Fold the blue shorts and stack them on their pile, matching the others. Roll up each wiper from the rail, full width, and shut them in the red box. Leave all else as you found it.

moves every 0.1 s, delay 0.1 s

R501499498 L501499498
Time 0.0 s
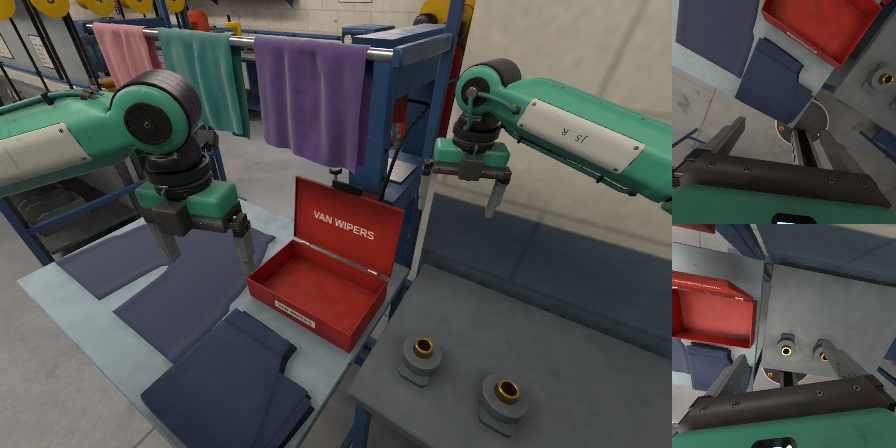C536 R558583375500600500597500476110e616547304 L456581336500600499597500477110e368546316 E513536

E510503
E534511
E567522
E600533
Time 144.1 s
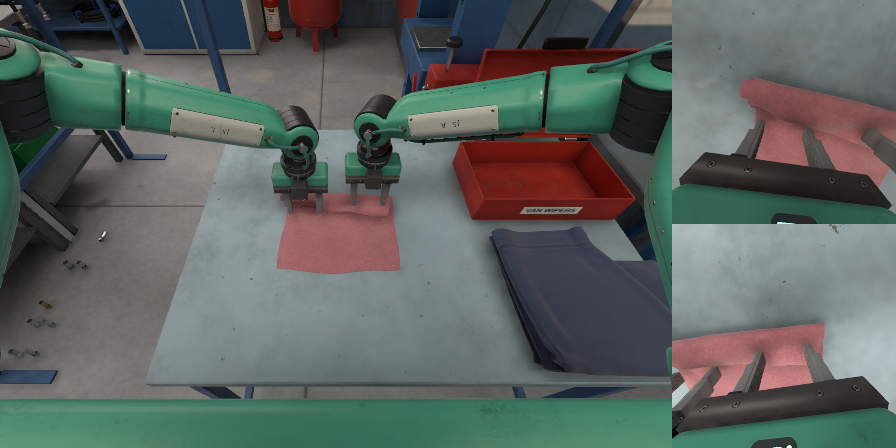C552 R522638375500600500600500499057e597547331 L484641368499600501600501499056e409543333 E500552

R500488501 L501484500
R500487503 L501484505
R500488506 L500487511
R500490508 L499489515
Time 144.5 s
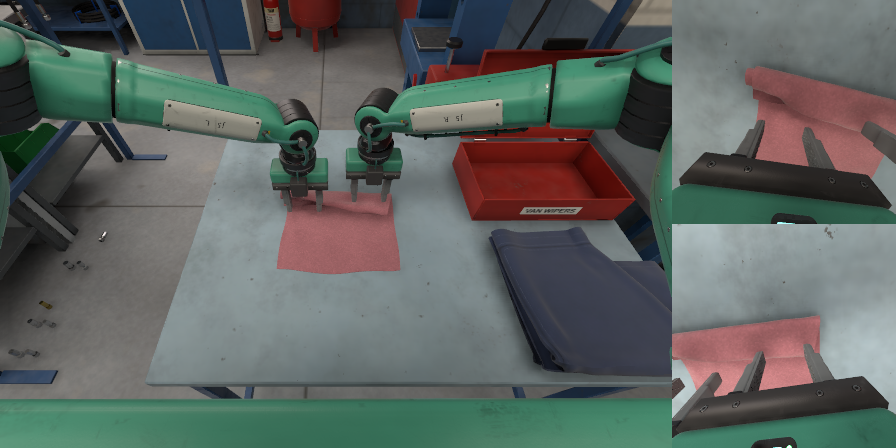C552 R522634376500600500600500499057e597545331 L484636369499600501600501499056e409540332 E500552

R499494509 L500494517
R500498510 L500498517
R500500510 L500499517
R501499511 L500499517
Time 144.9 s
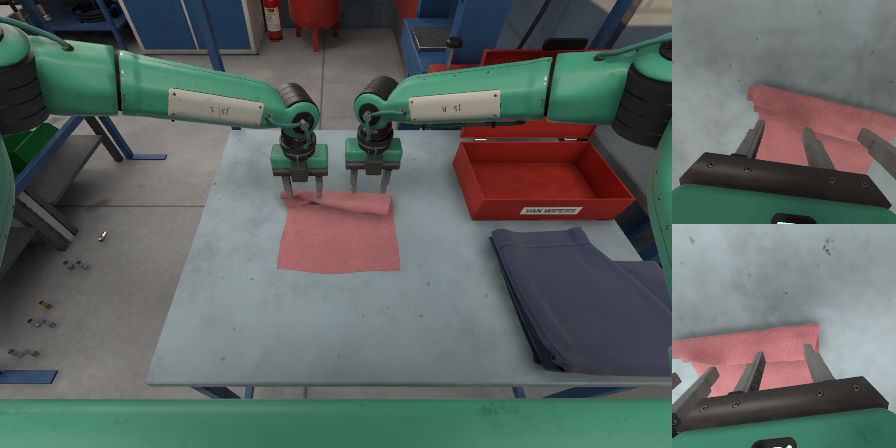C552 R522633380500600500600500499057e595546332 L484634377499600500600501499056e411541333 E500552

R500499510 L500499518
R500499510 L500499518
R499500511 L500499517
R499501511 L500501516
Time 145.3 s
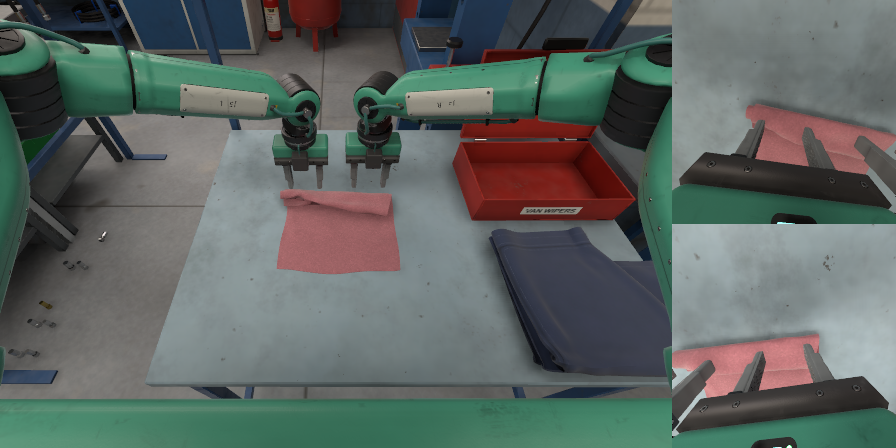C552 R522632385500600500600500499057e593547333 L484634384499600500600501499056e414544334 E500552

R500504511 L500504515
R500507511 L500507514
R500508509 L500508511
R500506506 L499507507
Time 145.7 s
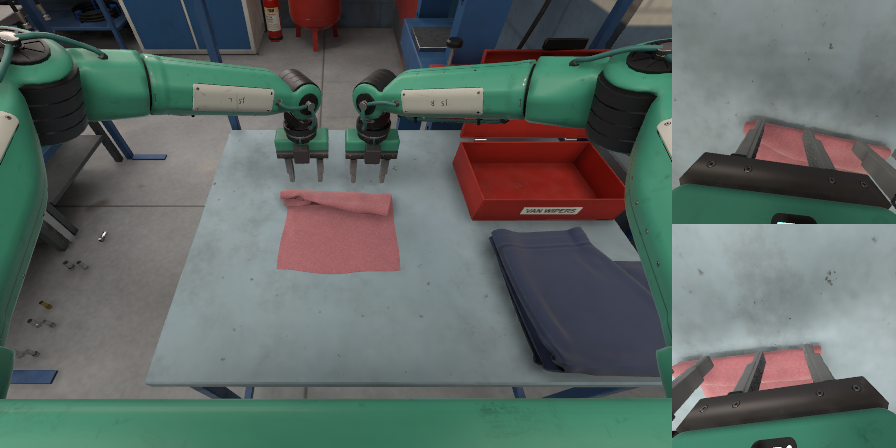C552 R522635390500600500600500499057e590550334 L484636391499600500600501499056e417547335 E500552

R500503503 L499503503
R500500500
hold
hold
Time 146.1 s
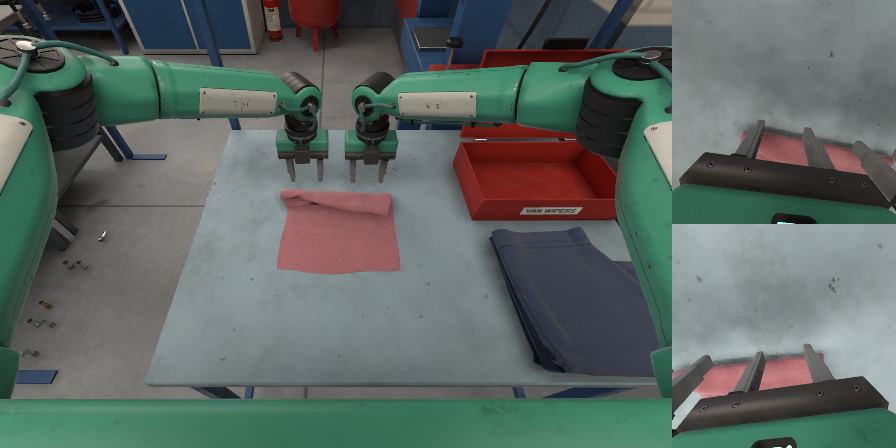C552 R522637392500600500600500499057e589551334 L484638392499600500600501499056e418548336 E500552

R500503499 L500502500
R500507498 L500506500e507503502
R500511496500501501500e497505501 L500510499e506507502
R500512494e497506501 L500512498e504510502
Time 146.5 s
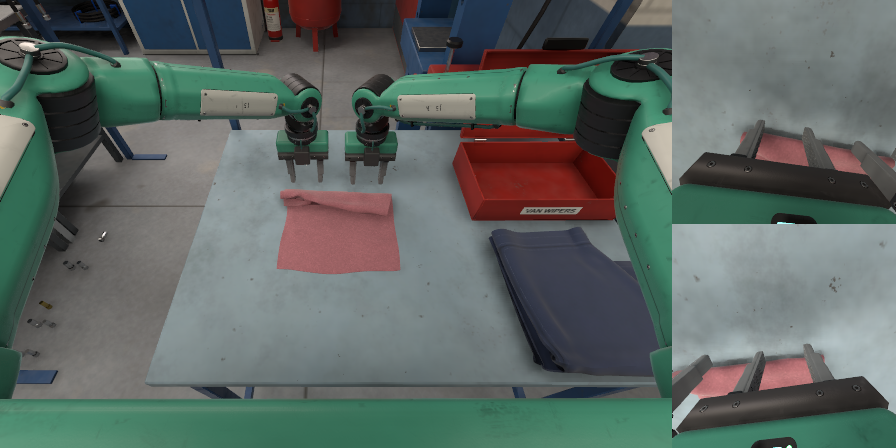C552 R522639391500600500600500499057e589552334 L484640393499600500600501499056e419549336 E500552

R500511491 L500512496e504510502
R499509489 L500509494
R500505487 L501505489500500499500
R500500486 L500500486
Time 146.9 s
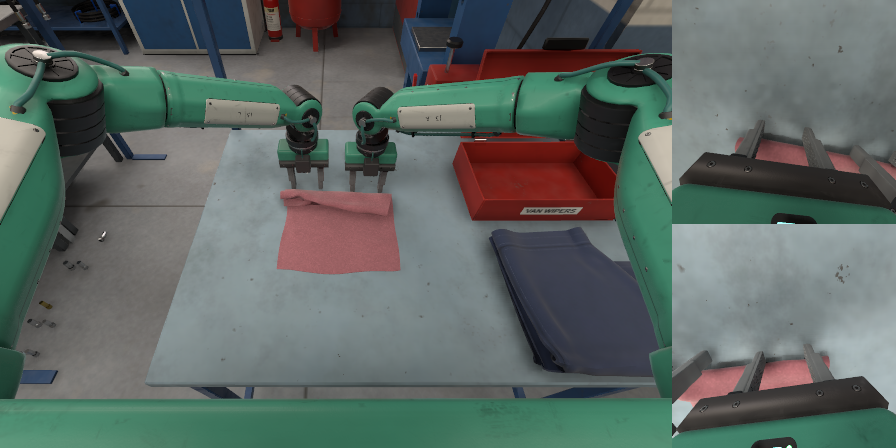C552 R522644388499600500600501498057e590553334 L484645391499600500600501499056e418551336 E500552

R500494486 L500494485
R500491486 L499490486
R501490487 L500489486
R501491488 L500490486
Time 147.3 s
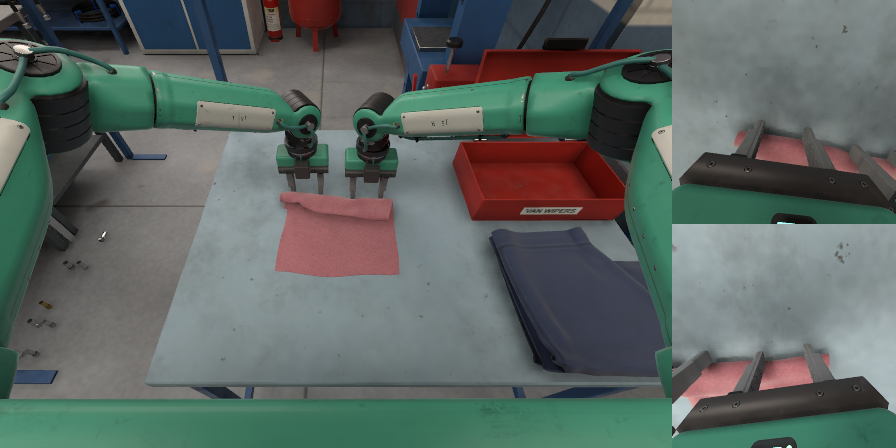C552 R522641383499600500600501498057e594550333 L484643385500600500600500499056e415548335 E500552

R500493488 L500492485
R499496487 L499495484
R500497487 L500498483
R500498486 L500499483
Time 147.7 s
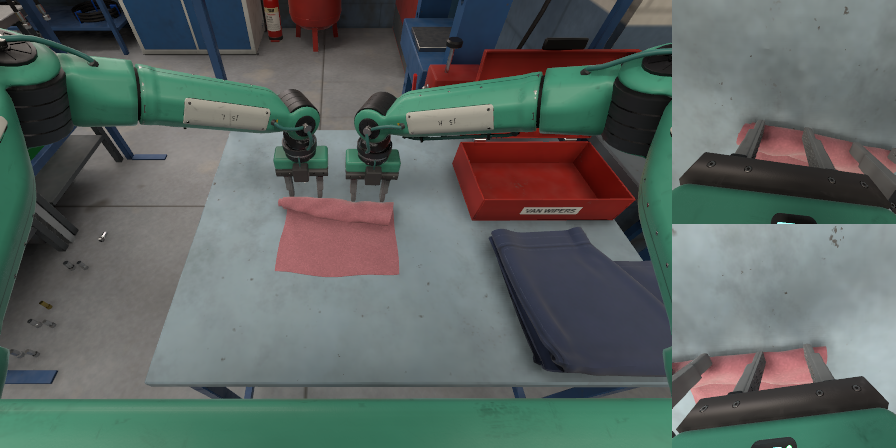C552 R522639378499600500600501499057e596548332 L484640379500600500600500499056e412545334 E500552

R500498486 L500499482
R500499487 L500499483
R500498488 L500499484
R500498488 L500498486
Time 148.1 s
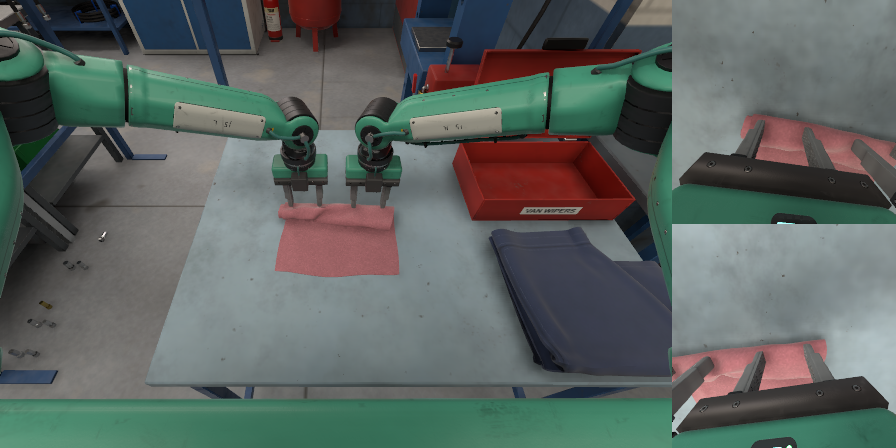C552 R522639372499600500600501499057e598547331 L484640373500600501600500499056e409543333 E500552

R500495491 L500495490e500494499
R500493494 L500494494e502495500
R500494497 L500495497
L500498498
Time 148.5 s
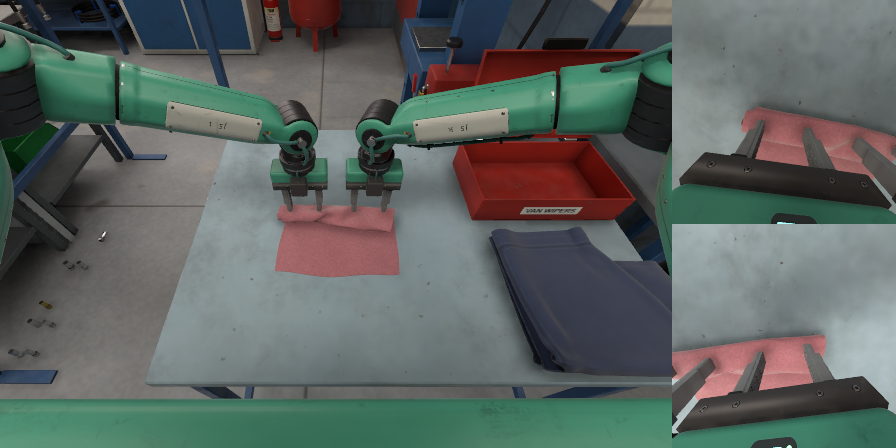C552 R522637370499600500600501499057e599546331 L484638369500600500600500499056e409541333 E500552

hold
L500499499
R501499498
R501499495500500499500 L500499495
R501500491 L500499490
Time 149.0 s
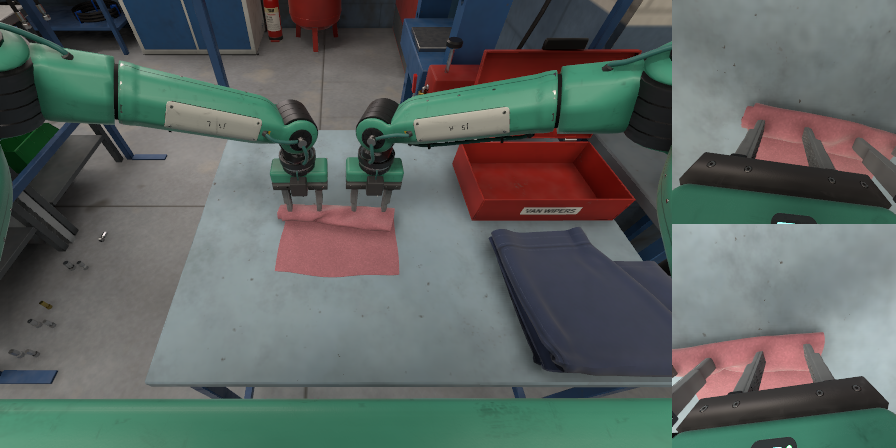C552 R522637369499600500600501498057e599546330 L484638369500600500600500499056e408541332 E500552

R500500485 L500500485500501501500
R500499481e501496499 L500500482
R500494484500499499500 L500494484
R500488491 L499488491
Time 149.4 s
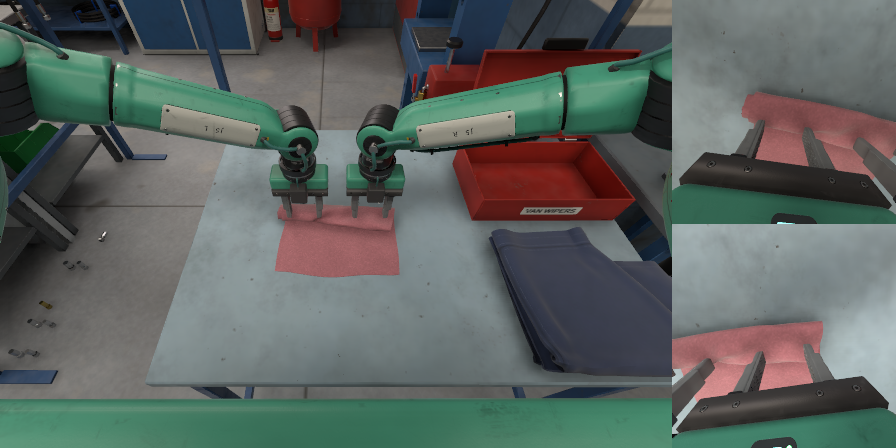C552 R522637363500600500600500499057e600543330 L484638363499600500600501498056e407539332 E500552

R500486502500500500500 L499486502
R500487511 L500488510499500500500
R500492516 L501492516
R499496518 L501496518
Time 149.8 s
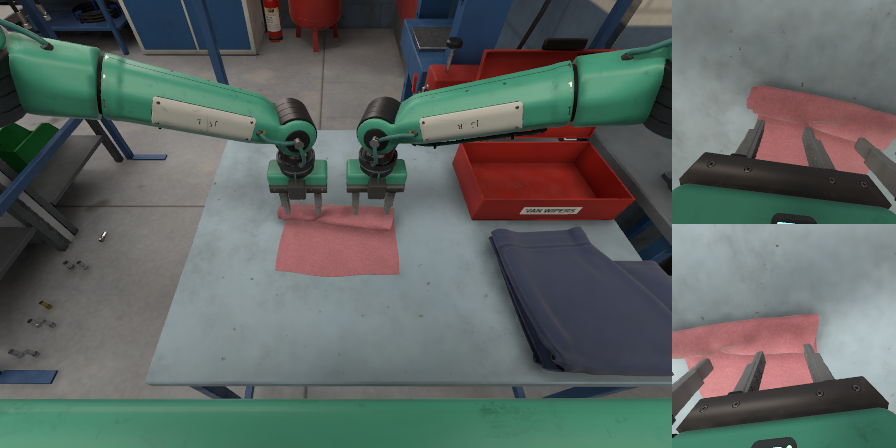C552 R522632365500600500600500499057e600541330 L484633365500600500600500499056e407538332 E500552

R500500519 L500499519
R500501519 L500500519
R500503517 L500503518
R500505514 L500505515
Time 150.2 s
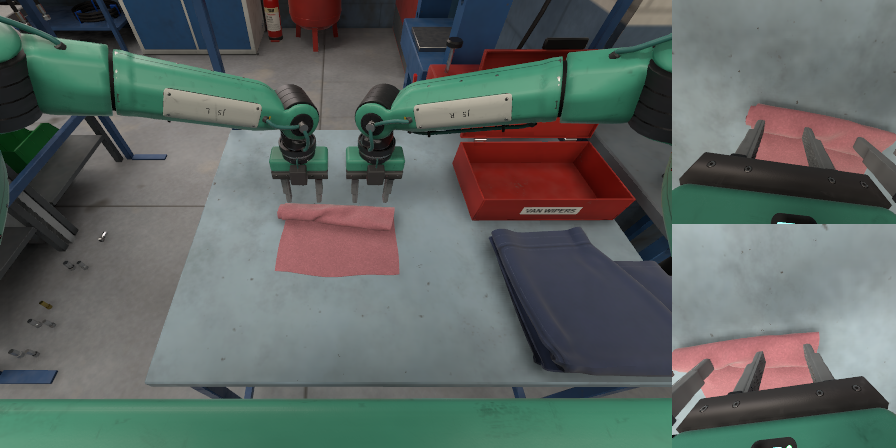C552 R522632374501600500600499499057e597544331 L484633373499600499600501499056e410541333 E500552

R500507510 L500507510
R500507507 L500507506e507506503
R500504503 L500504503e506502502
hold
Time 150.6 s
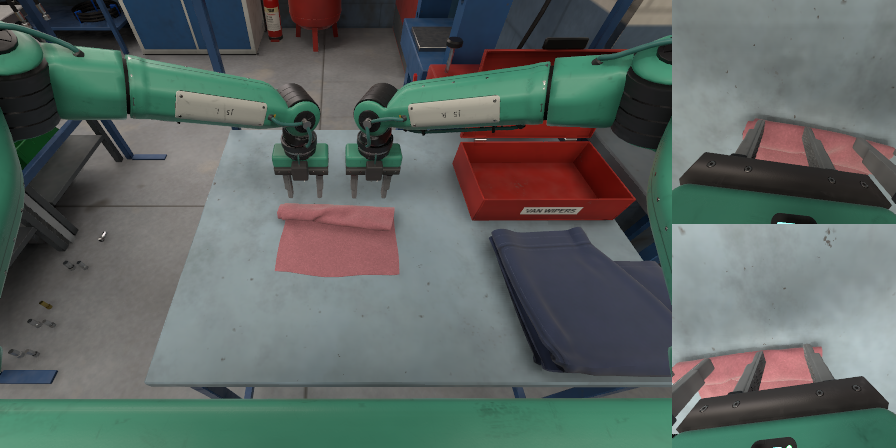C552 R522635378501600500600499499057e596546332 L484636377499600499600501499056e412542333 E500552

L500499499
hold
R500500499 L499500499
R500503500 L499503502
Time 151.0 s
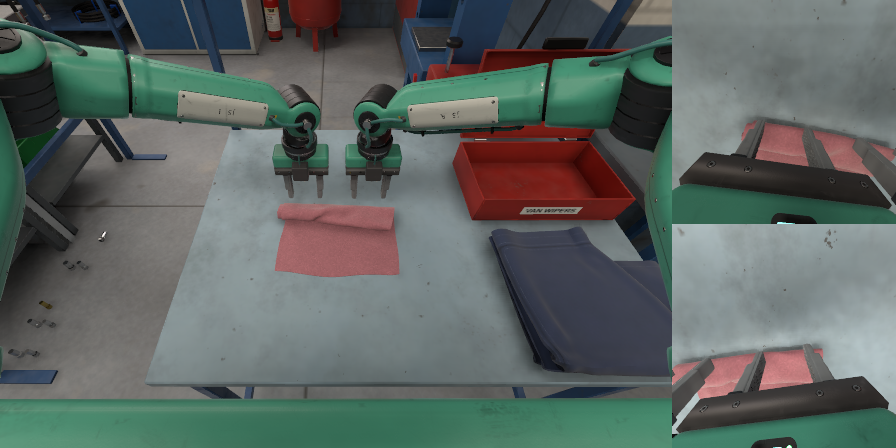C552 R522635378501600500600499499057e596546332 L484637378499600499600501499056e412542334 E500552

R499508501 L499508505
R499513501 L500513505501499500500
R500516499 L500516503
R500514493 L500514495
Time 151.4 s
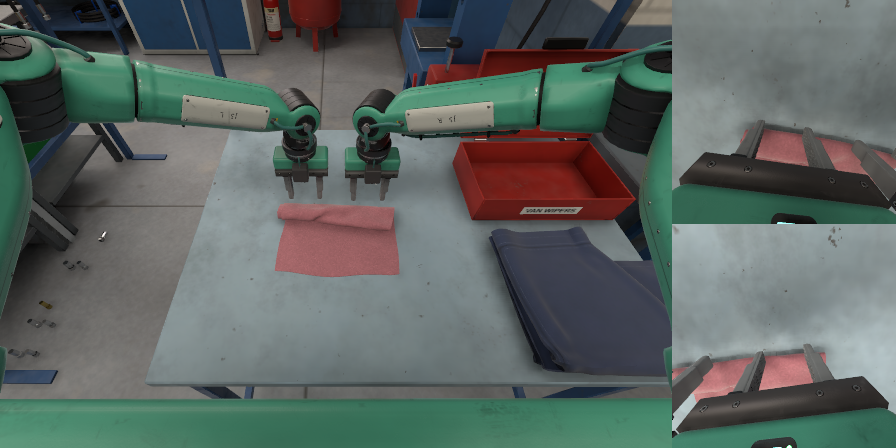C552 R522640379500600500600500499057e594549332 L484641380499600500600501499056e413546334 E500552

R500509487e500501500 L500509487
R500500483 L500501482
R500492482 L499493482
R500489481 L500489481500500499500
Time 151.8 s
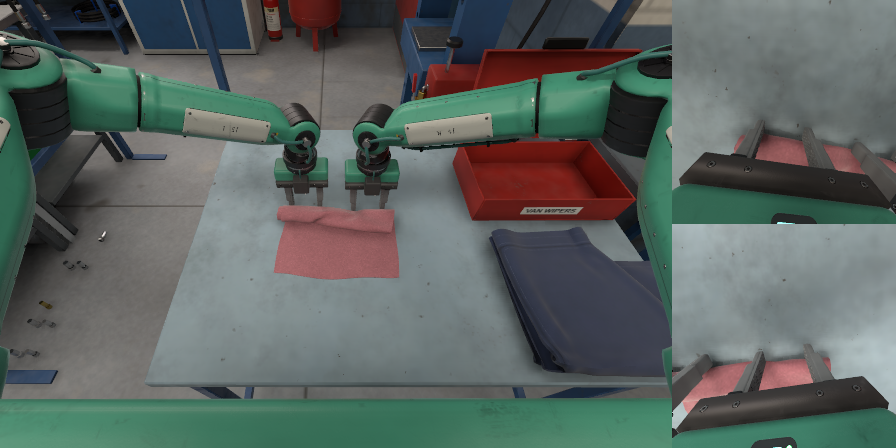C552 R522642373500600500600500499057e596548332 L484644375499600500600501499056e411545334 E500552

R501490481 L500489480
R500493480 L500492479
R500496480 L500496478
R500498480 L500498477
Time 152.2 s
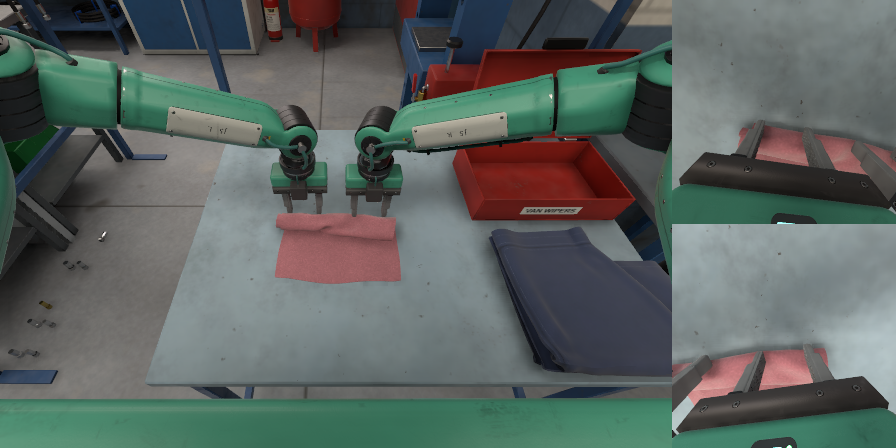C552 R522639366500600500600500499057e599545330 L484640367500600500600500499056e407542332 E500552

R500499479 L500500476e497494498
R500500481 L500500478
R500499484 L500499481
R500492491 L500492489
